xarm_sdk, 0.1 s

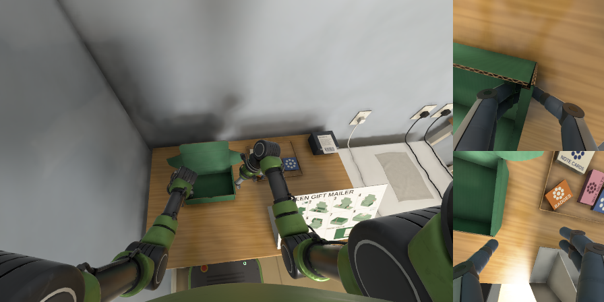R 452 -149 146, 4 -11 -99, 34 -93 12, 99, tips 0 -59 146, 12 58 147, -12 58 147. L 457 157 31, 8 -14 -99, -12 98 -15, 4, tips 0 11 143, 12 -9 146, -12 -12 146. Base. Camera 100 -7 1023, 51 -5 -86, -10 -99 0
right.set_servo_cartesian([452.0, -149.5, 145.8, 173.1, 0.2, 20.0])
right.set_gripper_position(670)
right.move_thumb(0.0, -58.8, 145.7)
right.move_index(11.5, 57.6, 146.9)
right.move_middle(-11.5, 57.8, 146.9)
left.set_servo_cartesian([456.6, 157.5, 30.9, -171.2, 3.8, -172.6])
left.set_gripper_position(30)
left.move_thumb(0.0, 10.7, 143.2)
left.move_index(11.5, -9.5, 145.6)
left.move_middle(-11.5, -12.3, 145.7)
base.move(0.0, 0.0, 0.0)

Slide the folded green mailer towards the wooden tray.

right.set_servo_cartesian([458.1, -170.6, 143.1, 175.5, 0.2, 8.1])
right.set_gripper_position(675)
right.move_thumb(0.0, -58.7, 145.6)
right.move_index(11.5, 58.0, 146.8)
right.move_middle(-11.5, 57.5, 146.8)
left.set_servo_cartesian([456.8, 157.6, 30.7, -171.2, 3.7, -172.6])
left.set_gripper_position(0)
left.move_thumb(0.0, 1.8, 139.2)
left.move_index(11.5, 0.1, 141.0)
left.move_middle(-11.5, -3.4, 142.5)
